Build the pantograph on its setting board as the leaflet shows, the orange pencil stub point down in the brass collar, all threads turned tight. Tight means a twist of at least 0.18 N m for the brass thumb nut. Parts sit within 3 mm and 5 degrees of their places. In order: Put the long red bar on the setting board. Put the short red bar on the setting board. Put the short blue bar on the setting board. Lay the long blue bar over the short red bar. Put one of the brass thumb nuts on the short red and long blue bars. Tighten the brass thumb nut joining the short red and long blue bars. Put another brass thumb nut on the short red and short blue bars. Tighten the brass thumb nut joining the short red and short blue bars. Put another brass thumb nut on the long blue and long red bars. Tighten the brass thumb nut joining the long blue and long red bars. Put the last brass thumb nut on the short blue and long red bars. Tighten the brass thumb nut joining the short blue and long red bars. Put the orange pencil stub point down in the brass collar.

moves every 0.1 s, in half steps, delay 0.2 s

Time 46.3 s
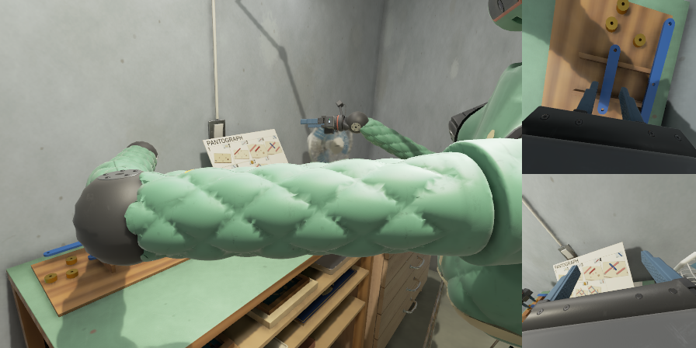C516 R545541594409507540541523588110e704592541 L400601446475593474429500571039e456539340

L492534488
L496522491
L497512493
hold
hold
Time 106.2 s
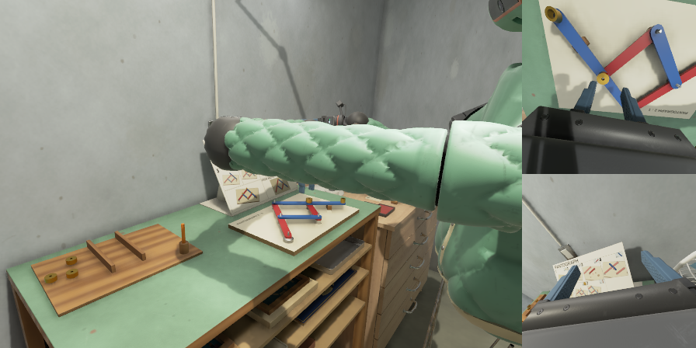C516 R545541594409507540541523588110e704592541 L538593523500600500427500432044e481528410

L408482436500434500500
L405494433500428500500
L405498433500428500500
L405502431500430500500
L407502433498430500500
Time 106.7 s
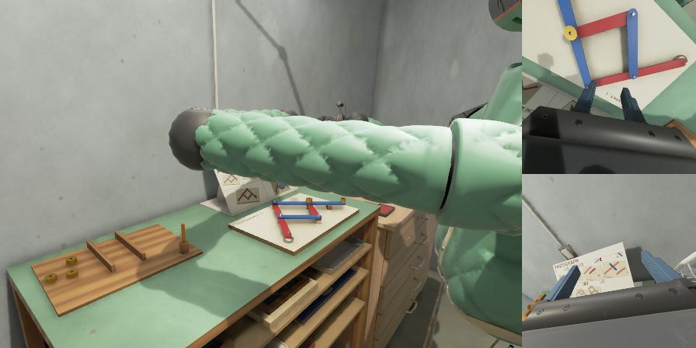C516 R544541594409507540541523588110e704592541 L515585508500600501469501405044e469524390

L405500433498428500500
L407500433500430500500
L405500433500430502500
L407500433500432502500
L405500433500430500500
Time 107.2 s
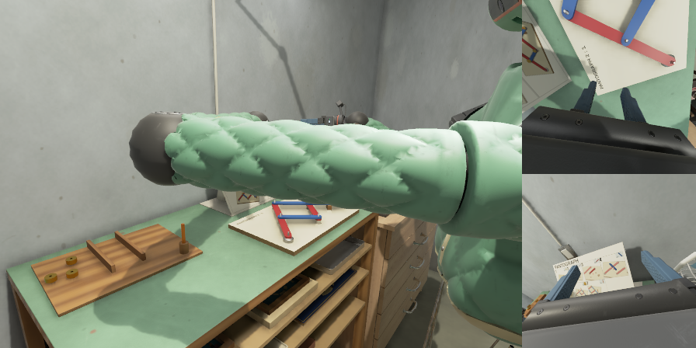C516 R544541594409507540541523588110e704592541 L490586492500600500532500405044e461524368

L403502432500428500500
L407502433500430500500
L405500433500430500500
L405500433500430500500
L403500432500428500500
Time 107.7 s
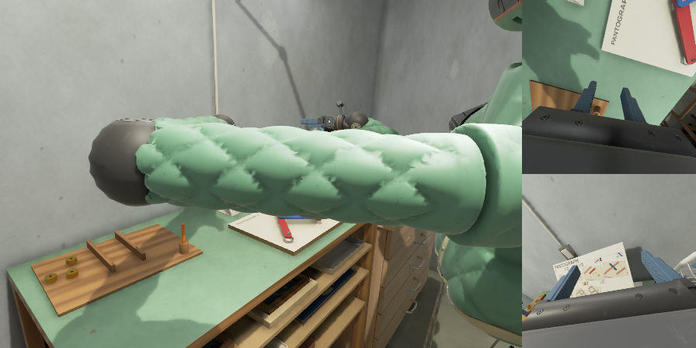C516 R544541594409507540541523588110e704592541 L465587476500600500581500442044e456525349

L403502432500428502500
L405502433498430502500
L407500433498430500500
L407500433500430500500
L403500432502430502500e499502467
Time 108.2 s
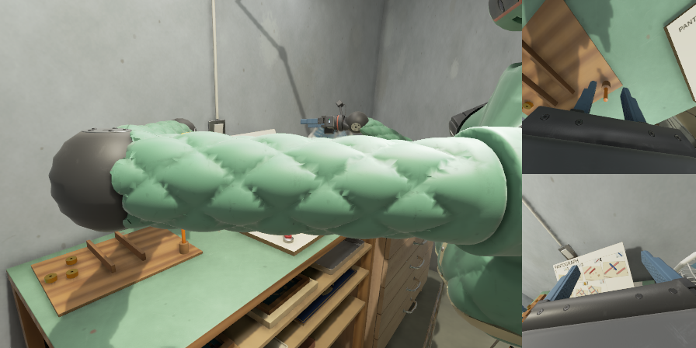C516 R544541594409507540541523588110e704592541 L440588459500600500600500501044e455525333

Re494496507 L405500431500430502500e500500473
L407500433500430500500e500504482
Re491506510 L407506433500430500500e501512486
L404498435500430502500
L407506431500434502500
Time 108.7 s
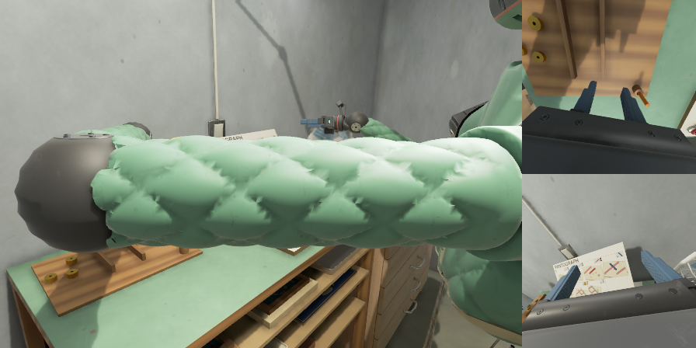C516 R545542594409507540541523588110e705592540 L416590443501600500580499559044e455526323

L405504433500442500500
L407512433500454500500
L417528440500470500500
L430538449500484502500
L460542470
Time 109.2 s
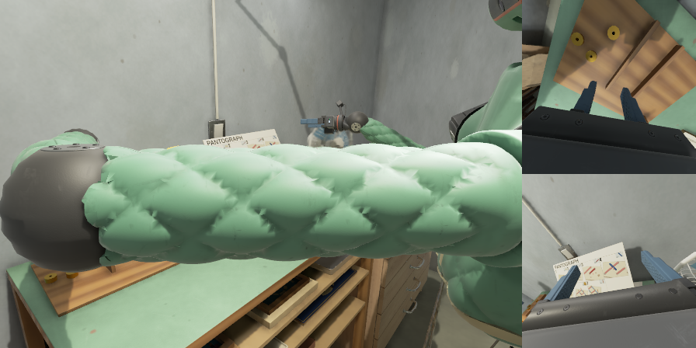C516 R544541594409507540541523588110e704592540 L391591427501600500538500592044e456527318

L484534488
L500522498
L502510498
hold
hold
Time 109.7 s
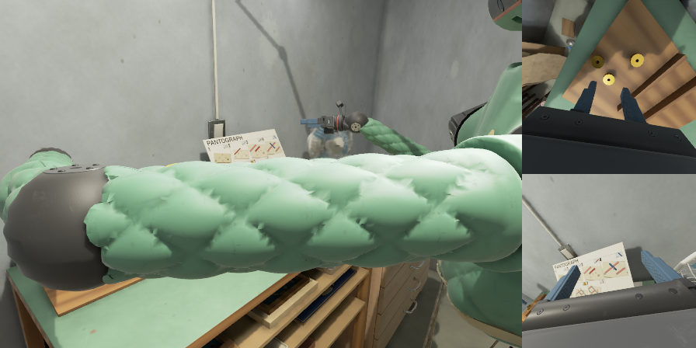C516 R544541594409507540541523588110e705592540 L380601420501600500531500595044e456532318

L501500496
hold
hold
L502496498
hold
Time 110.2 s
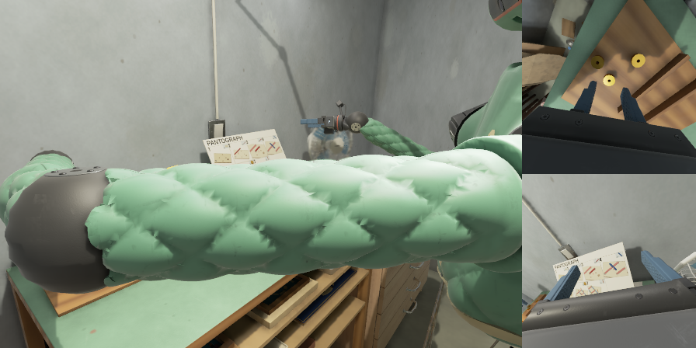C516 R544541594409507540541523588110e704592540 L381602420501600500532500595044e456532318

hold
L502514498
L502532498
L503546497502500502500
L500544498
L501538496
L502528498
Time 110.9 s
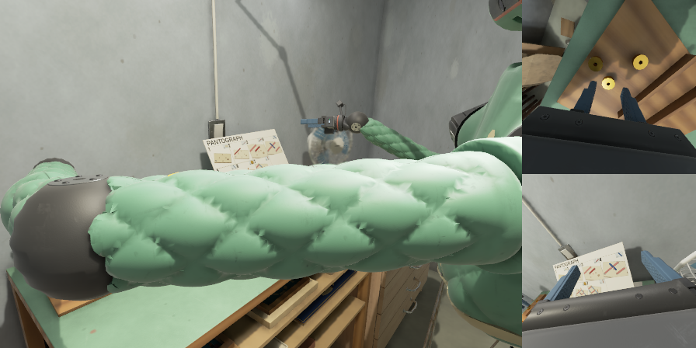C516 R544541594409507540541523588110e704592540 L381607420500600500532500595044e456535319

L501512496
hold
hold
L500498498500500500460
L500498498500500500460
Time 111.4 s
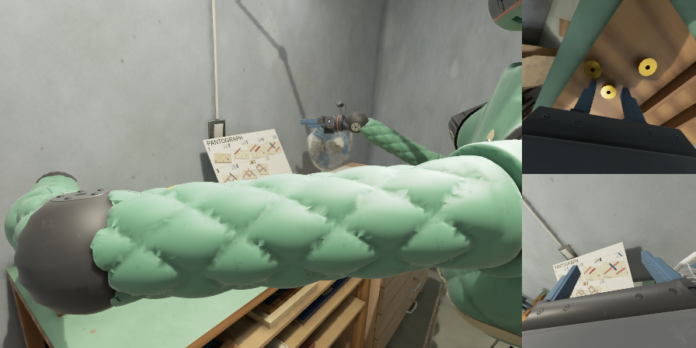C516 R544541594409507540541523588110e704592540 L381614420500600500532500595044e456538319

L502498498500500500460
L503496497500500500460
hold
hold
hold
hold
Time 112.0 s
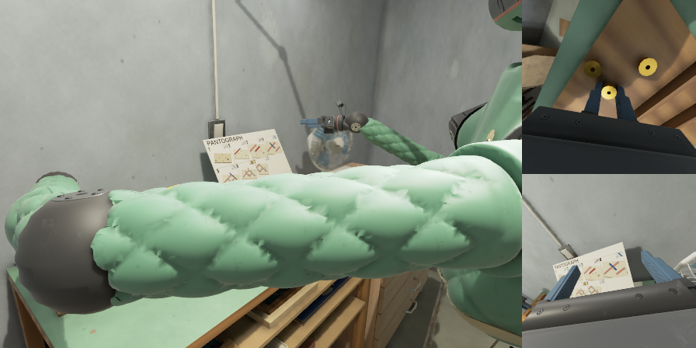C516 R544541594409507540541523588110e704592540 L381614420500600500532500595025e456538319

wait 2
L500472498
L504446499
L516414504500498500500e499460506
L532400512500496500500
L554400523500492500500
L575424532500490498500
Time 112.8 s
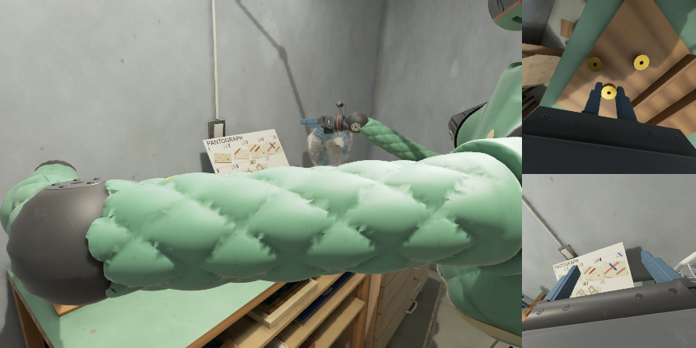C516 R544541594409507540541523588110e705592540 L382605421500600500531500595025e456534318

L593442540500488498500
L601464544500486498500
L608482547500484498500
L608492547500484498500e499494520
Re493500511 L608498547500486500500
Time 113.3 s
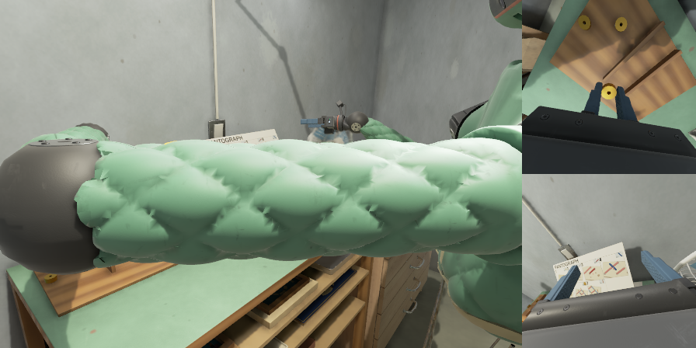C516 R545541594409507540541523588110e705591540 L401587429499600500522500597025e456525314

L608500547500486500500
L610496548500486498500
L612504546500486498500
L610502548500486498500
L608500547500486500500
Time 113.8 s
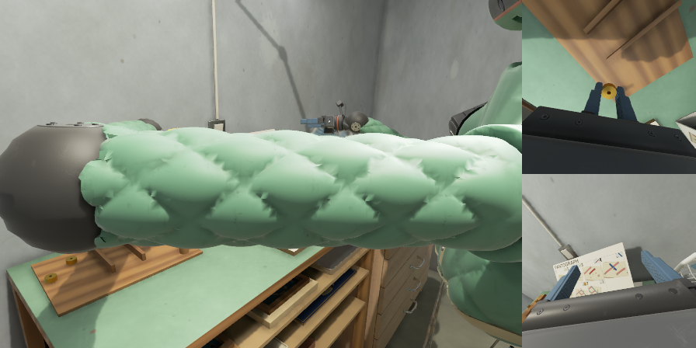C516 R544541594409507540541523588110e704592540 L428587442499600500509500600025e456522318

L609500545500484500500
L610500548500484500500
L608500547500486498500
L606500547500486498500
L611500546502486498500
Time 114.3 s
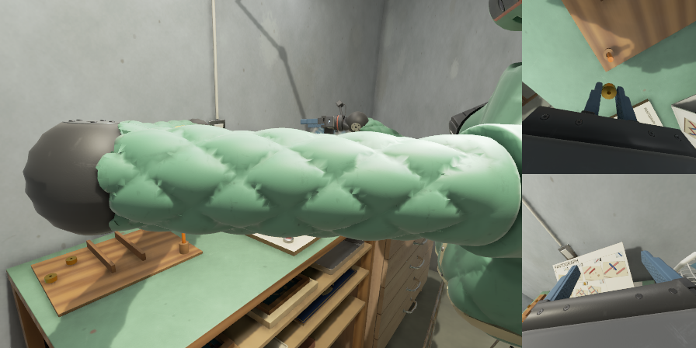C516 R544541594409507540541523588110e704592541 L456588454499600500496500600025e455522328

L607500545502486500500
L608500547500486500500
L610500548500486500500
L610502548500486500500
L609500545500486498500
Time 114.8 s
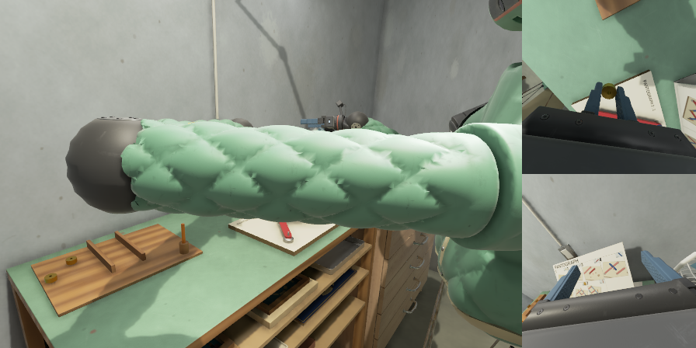C516 R544541594409507540541523588110e704592541 L484589467500600500483500599025e456523344

L609500545500486498500e517502588
L609500545500486500500
L610502548500484500500
L608504547500484500500
L608506547502488498500
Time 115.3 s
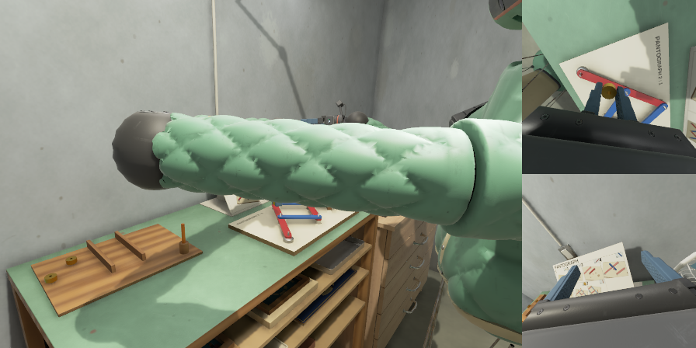C516 R544541594409507540541523588110e704591540 L509589478500600500472500596025e460523365

L607512545502492500500
L599526541500494500500
L583536533500496500500
L551540520
L519534504
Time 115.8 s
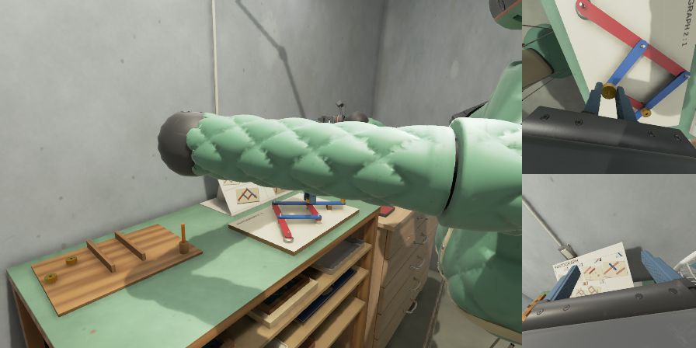C516 R545541594409507540541523588110e704591541 L539593491499600500461500592025e468525388

L503522497
L499510496
hold
L502500498
hold
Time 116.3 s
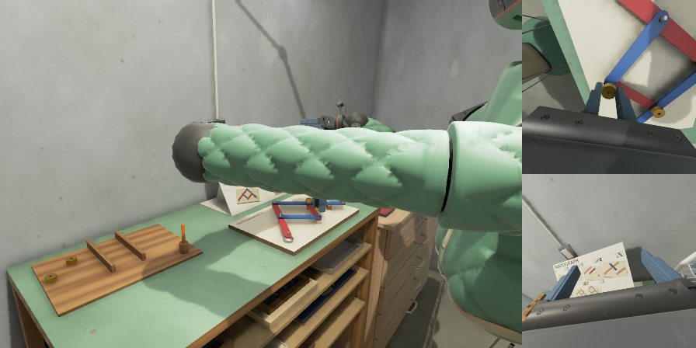C516 R544541594409507540541523588110e704591541 L545601494500600500461500592025e471530393

hold
hold
hold
hold
hold
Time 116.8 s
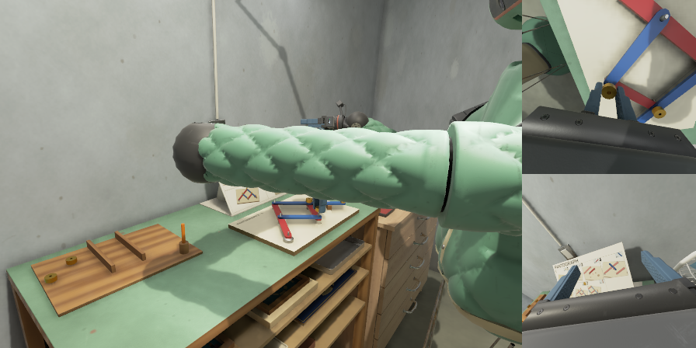C516 R545541594409507540541523588110e704591541 L545602494500600500461500592025e471531393

L500500498
L500504498
L501506496
L501504496
L501504496
L500504498
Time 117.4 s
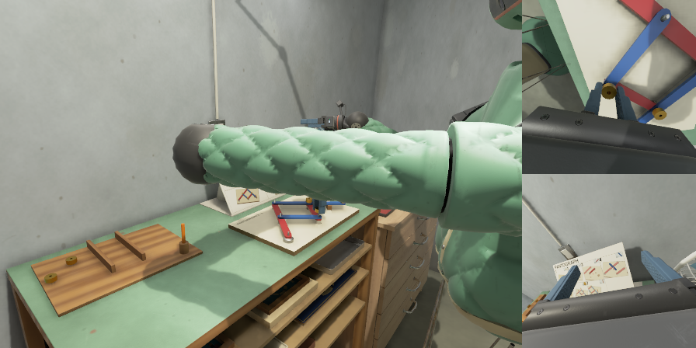C516 R545541594409507540541523588110e704591541 L545603494500600500461500592025e471531393

L500506498
L500504498
hold
hold
L501498496500546498500
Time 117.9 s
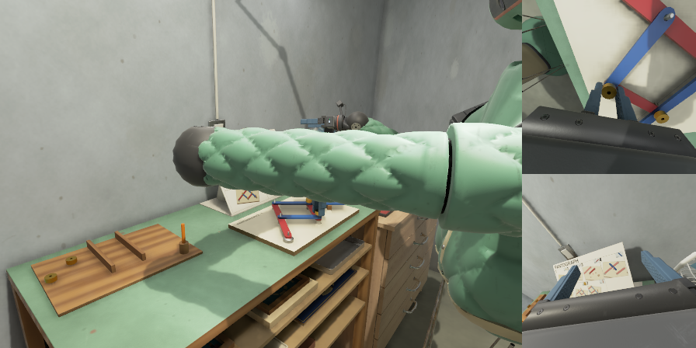C516 R544541594409507540541523588110e704591541 L545605494500600500461500592025e471532393

L501498496500592498500
L501498496500614500500
L503498497500616500500
L503498497500618500500
L501498496500618500500
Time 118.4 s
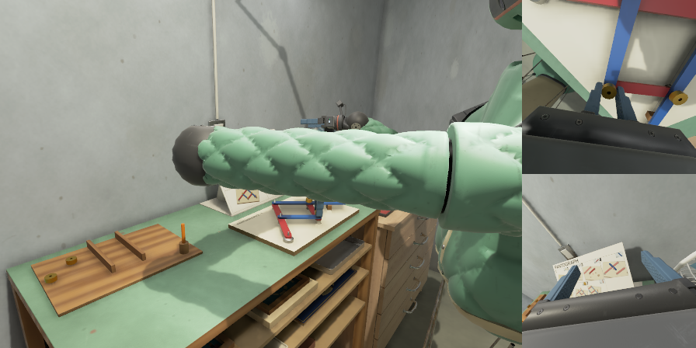C516 R545541594409507540541523588110e704591541 L545605494500600501510499599025e471531393

L501498496500618500500
L501498496500618500500
L501498496498618500500
L501498496498618500500
L501498496500618500500
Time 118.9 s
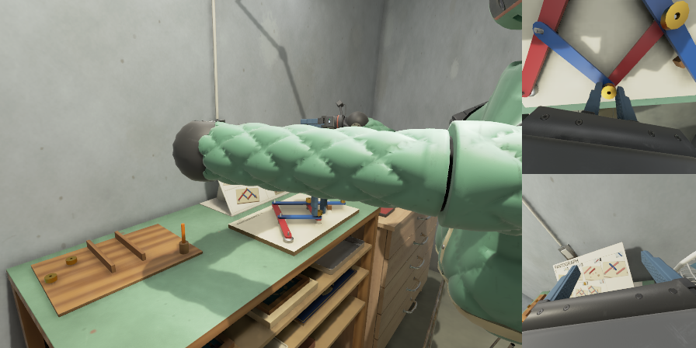C516 R545541594409507540541523588110e704591541 L545605494500600500591499541025e471530393

L499498496500618500500
L499498496500616500500
L499498496500618500500
L499498496500618500500
L499498496500618500500
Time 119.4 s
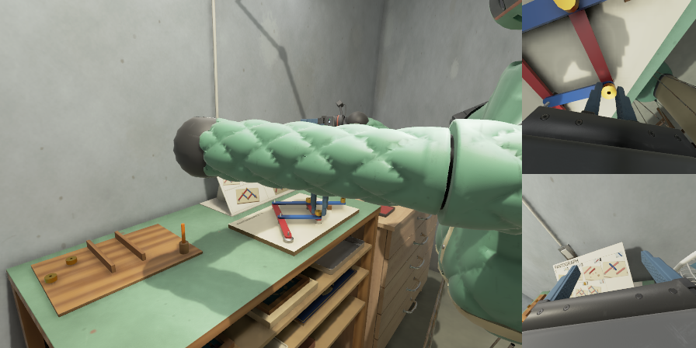C516 R545541594409507540541523588110e704591541 L545605494500600500582500443025e471528394

L499498496500618502500
L499498496500618502500
L498498498498620502500
L498498498498616500500
L498498498500616500500
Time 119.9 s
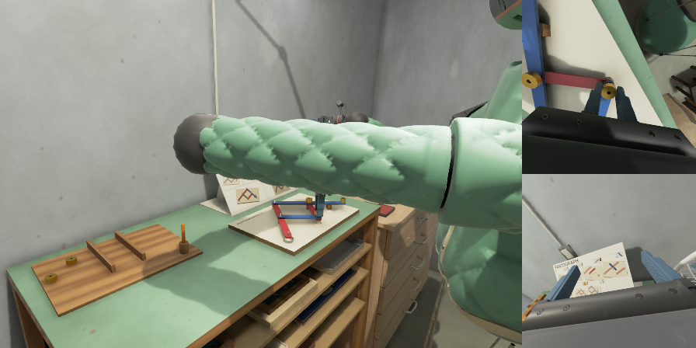C516 R545541594409507540541523588110e704591541 L545605494500600500491500400025e471527394

L498498498500618500500
L498498498500616502500
L498498498500620502500
L498498498500616500500
L498498498500608500500
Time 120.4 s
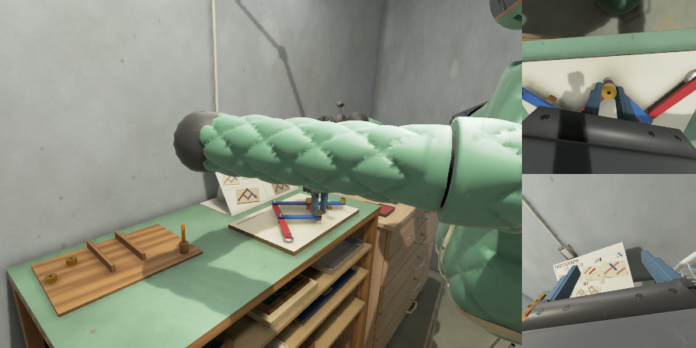C516 R544541594409507540541523588110e704591541 L545605494500600500410500457025e471526394

L500498498500570500500
L500498498500528500500
L500498498500506500500
hold
hold
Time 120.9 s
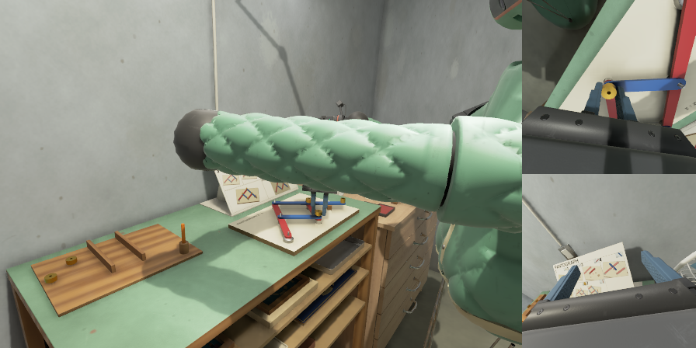C516 R544541594409507540541523588110e704591541 L545605494500600500404500528025e471525394

L500498498500454500510
L500498498500406500509
L500498498500384500500e505504507
Re496500507 L501498496500384500500
L501496496500382500500
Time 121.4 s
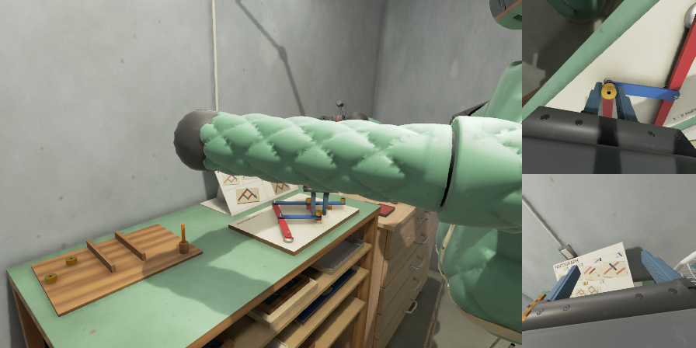C516 R545541594409507540541523588110e704591541 L545605494500600500400500498035e471525394

L500492498500384500500
L503500497500384500500
L503498497500382500500
L501498496500382500500
L501498496500380500500
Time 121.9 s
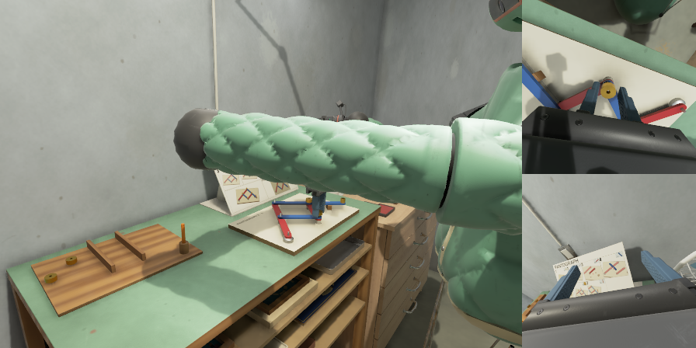C516 R545541594409507540541523588110e704592541 L545605494500600500451500413034e471525394

L500496498500382502500
L502496498500382502500
L502496498502384500500
L503498497502384500500
L501496496500382500500
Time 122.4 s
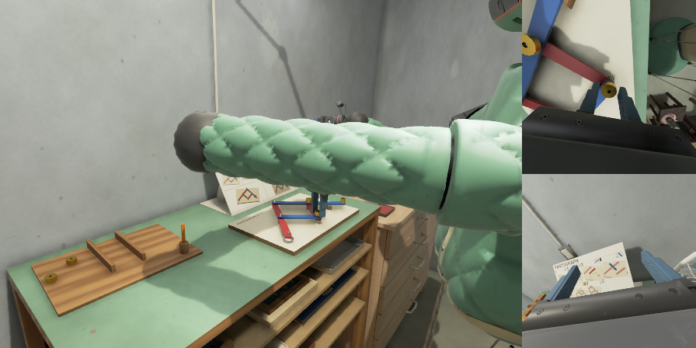C516 R544541594409507540541523588110e704592541 L545605494500600499551499414034e471526395

L500496498500382500500
L500496498500382500500
L502498498500380500500
L502498498500384500500
L501498496500380502500
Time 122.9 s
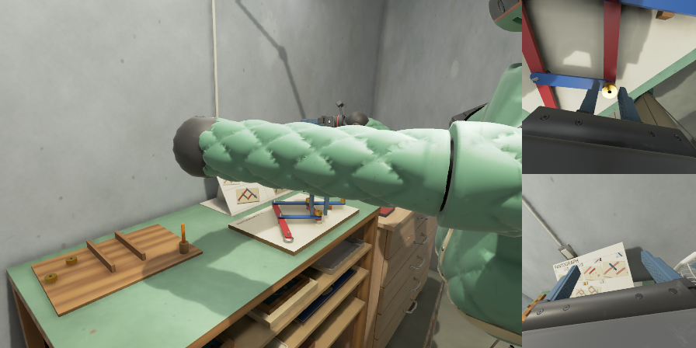C516 R544541594409507540541523588110e704592541 L545605494501600500600499501034e471528394

L501498496500382502500
L501496496500382500500
L500496498500384500500
L500496498500396500466
L502498498500472500500
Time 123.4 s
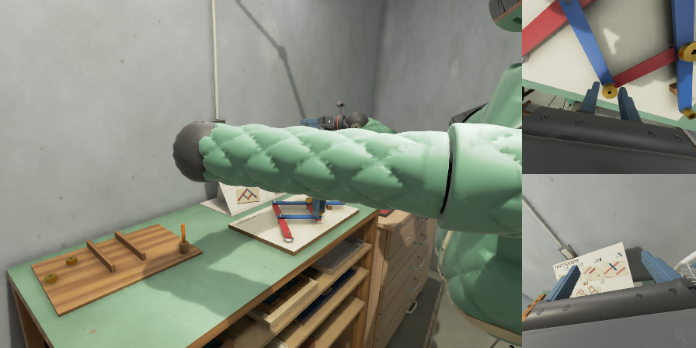C516 R545541594409507540541523588110e704592541 L545605494501600500550500586034e471531393

L502498498500560500500
L503498497500608500500
L501498496502618500500
L501498496502618500500
L501498496500616500500
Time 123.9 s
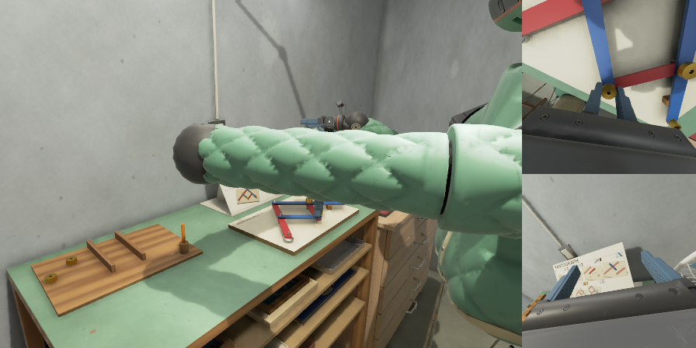C516 R544541594409507540541523588110e704592541 L545605494500600500549500587025e471531394

L501498496500620500500
L501498496500618500500
L501498496500616500500
L499498496500616500500
L499498496500616500500
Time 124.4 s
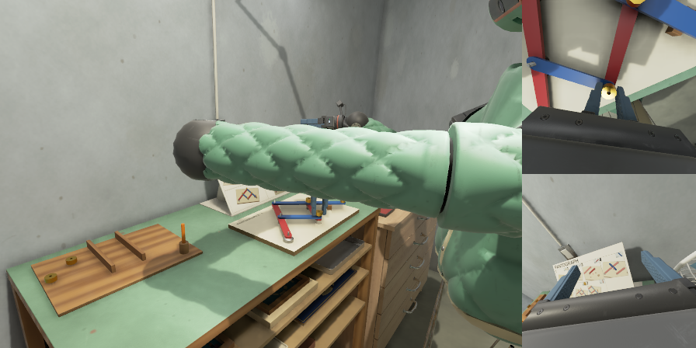C516 R545541594409507540541523588110e704592541 L545605494500600500600500501025e471529394

L499498496498616500500
L499498496498620502500e506494512
L499498496500616500500
L499498496500618500500
L499498496498618500500
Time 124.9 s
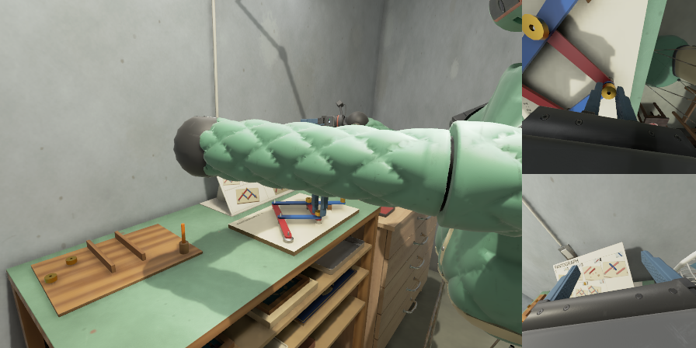C516 R545541594409507540541523588110e704592541 L545605494500600500552500415025e471528394

L498498498498616502500
L498498498498618500500
L497498497500618500500
L498498498500616500500
L498498498500616502500
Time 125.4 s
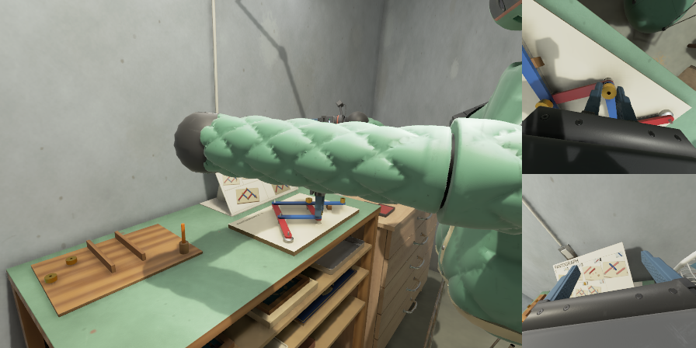C516 R545541594409507540541523588110e704592541 L545605494500600500452500412025e471526394

L498498498500618502500
L498498498500618500500
L500498498500610500500
L500498498500570500500
L500498498500530500500
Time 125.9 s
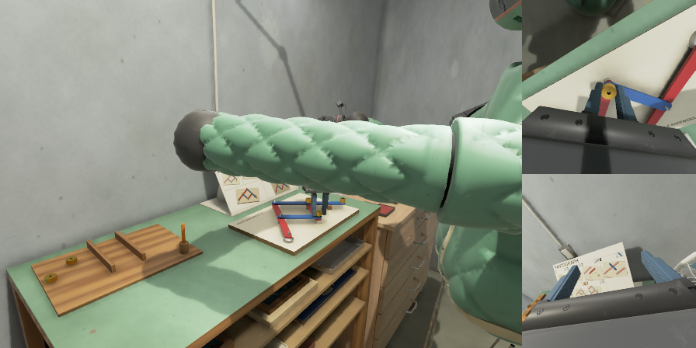C516 R544541594409507540541523588110e704592541 L545605494500600500400500498025e471525394

hold
hold
L501498496500454500510
L501498496500406500500e505500507
Re497498505 L500498498500384500500
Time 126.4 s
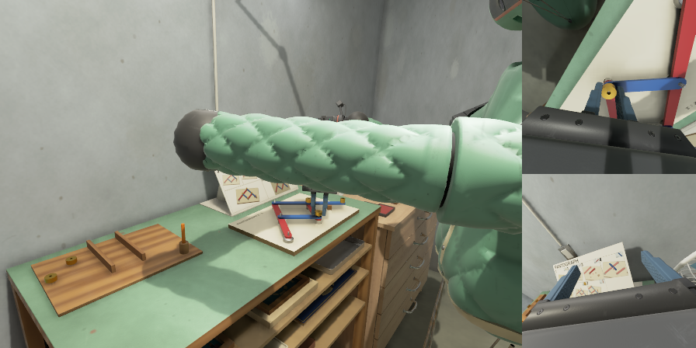C516 R544541594409507540541523588110e704592541 L545605494500600500404500528025e471525394

L500496498500382500500e503510507
Re500488502 L500492498500382500500
L501500494500380500500e503518507
Re496504509 L501500496500382502500
L502492500502382502500e504502509
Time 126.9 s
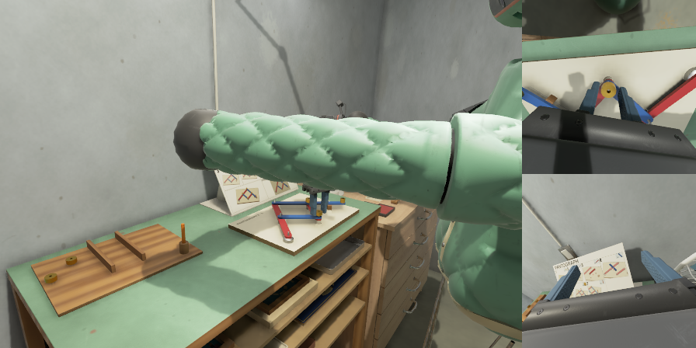C516 R544541594409507540541523588110e704591540 L545605494500600500420500440035e471525394

Re497498505 L503502497500382500500e503510507
L500492498502380500500
L501498496500380500500
L502496498500382500500
L502498498500382500500
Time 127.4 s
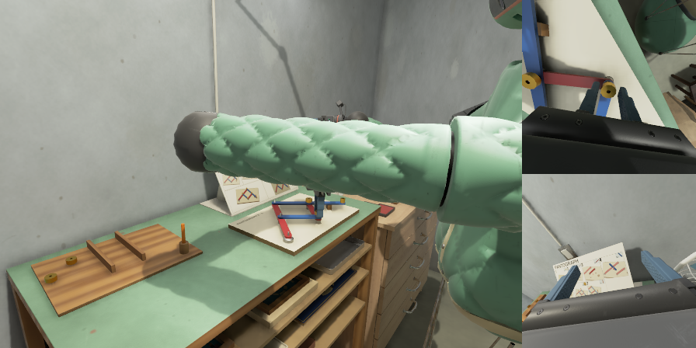C516 R545541594409507540541523588110e704591541 L545605494500600499511499401035e471526394

L502498498502382500500
L501496496502382500500
L501496496500382500500
Re496496507 L501498496500382500500e505508507
L500498498500382500500
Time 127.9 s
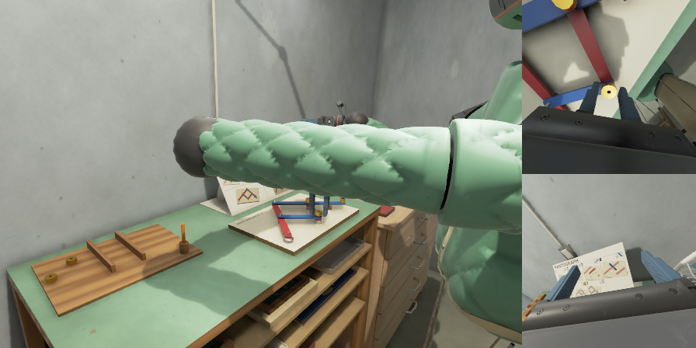C516 R544541594409507540541523588110e704591541 L545605494500600500591500459035e471528394

L500496498500382500500
L502496498500382500500
L503498497500382500500
L503498497500382500500
L500496498500384500500
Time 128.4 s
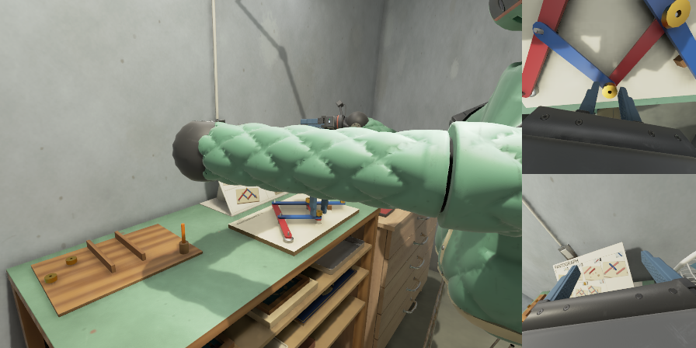C516 R544541594409507540541523588110e704591541 L545605494501600500581499559035e471530393

L500496498500398500466e506508510
Re495500505 L500498498500476500500
L502498498500560500500
L503498497500608500500
L501498496500620500500
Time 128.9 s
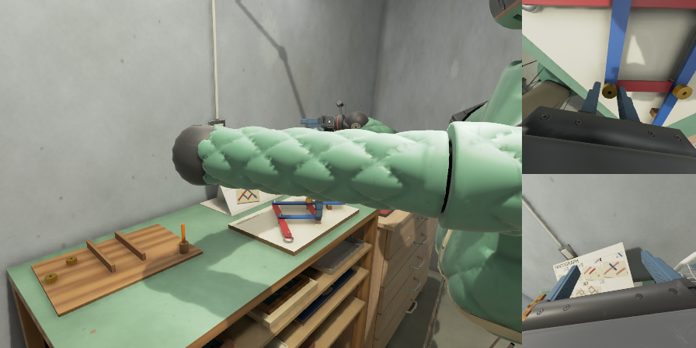C516 R544541594409507540541523588110e704591541 L545605494500600500514500599024e471532393

L501498496500620500500
L501498496500620500500
L501498496500618500500e504490509
L501498496500620500500
L499498494500616500500
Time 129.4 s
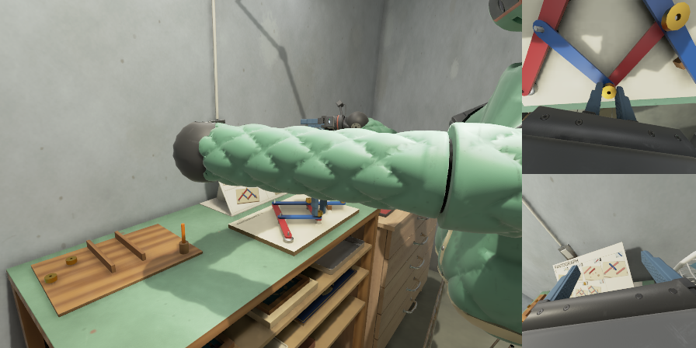C516 R545541594409507540541523588110e704592541 L545605494501600500590500543023e471530394

L499498494500620500500
L499498496500620500500
L499498496500620502500
L499498496500620502500
L497498495500618500500
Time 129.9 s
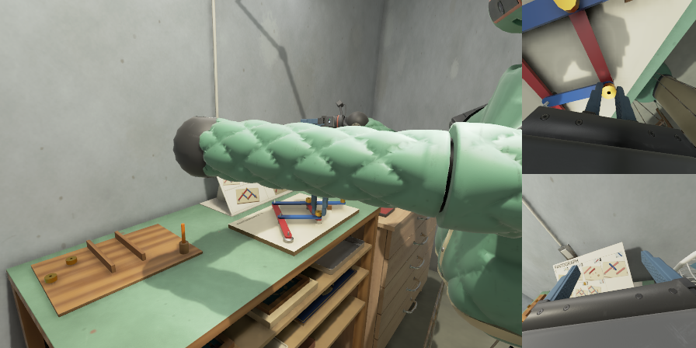C516 R545541594409507540541523588110e704592541 L545605494501600500582500443023e471528394

L497498495500618500500
L497498497500616502500
L498498498498618502500e506492512
L498498498498620502500
L498498498500618500500
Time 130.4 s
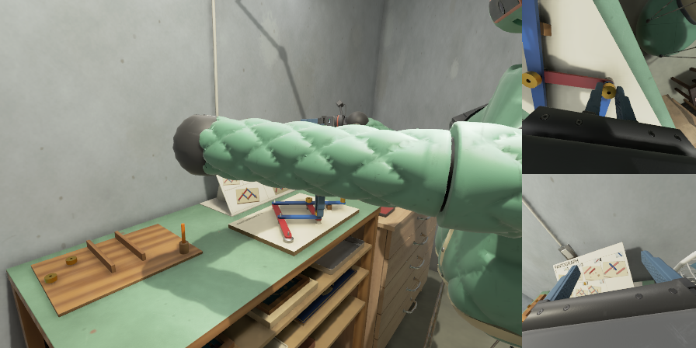C516 R545541594409507540541523588110e704592541 L545605494500600501493501400023e471527394

L498500498500620500500
L498498498500618500500
L498498498500616500500
L498498498500618500500
L498498498500610500500
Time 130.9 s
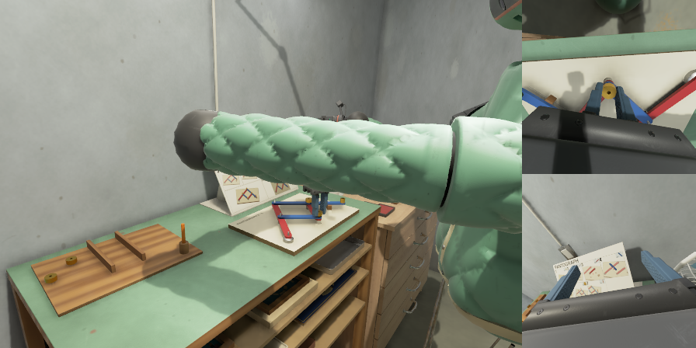C516 R544541594409507540541523588110e704592541 L545605494500600500410500457023e471525394

L500498498500572500500
L500498498500528500500
L500498498500506500500
hold
L501498496500492500511
